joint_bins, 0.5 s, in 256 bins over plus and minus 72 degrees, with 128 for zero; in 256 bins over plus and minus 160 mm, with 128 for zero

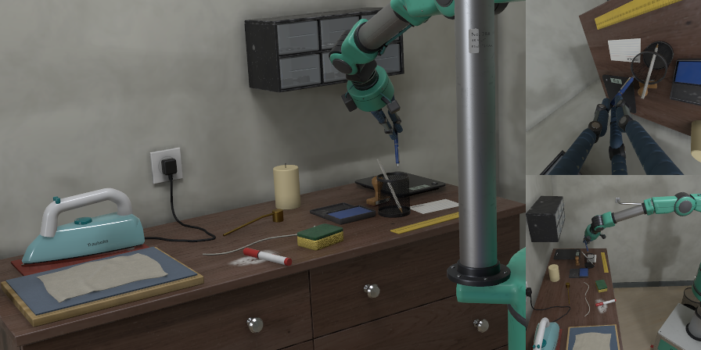R joints -36 23 65 24 -45 51 -20, 922 455 208, 63 -22 -74, -75 7 -66, 12. Torso joints 164. Camera -1256 156 631, 93 28 -23, 27 -96 -7

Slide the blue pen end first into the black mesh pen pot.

128 127 132 127 127 127 130 19 128
